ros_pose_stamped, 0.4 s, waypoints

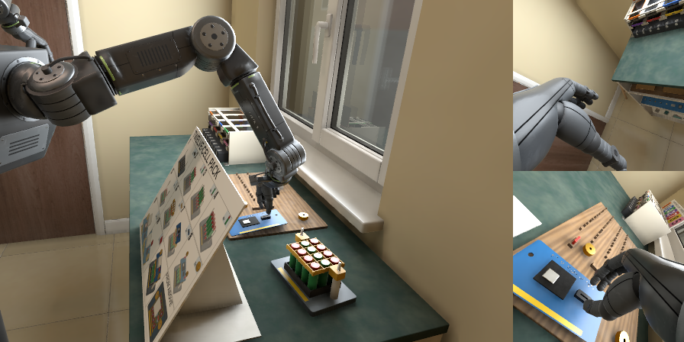R 343 -560 56, 5 -7 -100, 81 59 0, 21, tips 13 23 105, 20 57 105, 5 57 106, -8 34 55, -18 33 50. L 446 228 348, 0 0 -100, -100 0 0, 81, tips 13 10 103, 18 -89 104, 3 -90 105, -11 -90 102, -24 -88 86. Base. Camera -478 -746 500, 90 24 -38, 28 -96 6
right_pose: {position: {x: 0.3430, y: -0.5599, z: 0.0564}, orientation: {x: 0.452, y: 0.891, z: -0.021, w: 0.039}}
right_gripper: {position: 0.0213}
right_thumb: {thumb_x: 0.0129, thumb_y: 0.0227, thumb_z: 0.1046}
right_index: {index_x: 0.0196, index_y: 0.0565, index_z: 0.1052}
right_middle: {middle_x: 0.0054, middle_y: 0.0568, middle_z: 0.1057}
right_ring: {ring_x: -0.0084, ring_y: 0.0338, ring_z: 0.0554}
right_little: {little_x: -0.0181, little_y: 0.0327, little_z: 0.0504}
left_pose: {position: {x: 0.4461, y: 0.2278, z: 0.3480}, orientation: {x: 0.707, y: -0.707, z: -0.001, w: 0.000}}
left_gripper: {position: 0.0806}
left_thumb: {thumb_x: 0.0126, thumb_y: 0.0103, thumb_z: 0.1033}
left_index: {index_x: 0.0178, index_y: -0.0891, index_z: 0.1042}
left_middle: {middle_x: 0.0034, middle_y: -0.0896, middle_z: 0.1052}
left_ring: {ring_x: -0.0106, ring_y: -0.0901, ring_z: 0.1021}
left_little: {little_x: -0.0237, little_y: -0.0879, little_z: 0.0857}
base: {forward: 0.0000, left: 0.0000, turn_left: 0.000}

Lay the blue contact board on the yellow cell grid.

right_pose: {position: {x: 0.3445, y: -0.5590, z: 0.0328}, orientation: {x: 0.452, y: 0.891, z: -0.023, w: 0.042}}
right_gripper: {position: 0.0216}
right_thumb: {thumb_x: 0.0130, thumb_y: 0.0224, thumb_z: 0.1047}
right_index: {index_x: 0.0195, index_y: 0.0563, index_z: 0.1058}
right_middle: {middle_x: 0.0054, middle_y: 0.0567, middle_z: 0.1057}
right_ring: {ring_x: -0.0085, ring_y: 0.0338, ring_z: 0.0547}
right_little: {little_x: -0.0174, little_y: 0.0328, little_z: 0.0498}
left_pose: {position: {x: 0.4464, y: 0.2279, z: 0.3478}, orientation: {x: 0.707, y: -0.707, z: -0.001, w: 0.001}}
base: {forward: 0.0001, left: 0.0000, turn_left: 0.000}
